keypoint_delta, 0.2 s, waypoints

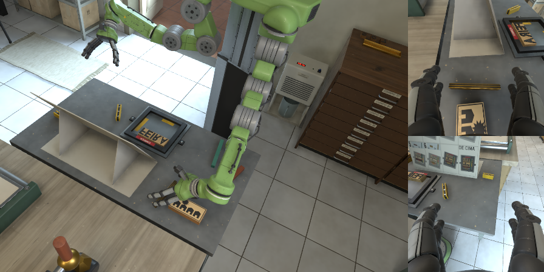R -362 869 1201, -16 60 -78, -98 0 20, 126, tips 18 -74 147, 18 74 147, -18 74 146, -18 -74 147. L -5 939 591, -63 66 41, 54 0 84, 126, tips 18 74 147, 18 -74 147, -18 -74 147, -18 74 146. Base. Camera 1007, 10 74 67, 99 -14 0

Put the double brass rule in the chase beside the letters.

R500500500500500500500500500t500501500i500500500m500500500r500500500 L494521504499500499499500499t500500500i500501500m500500500r500500500 B500500500
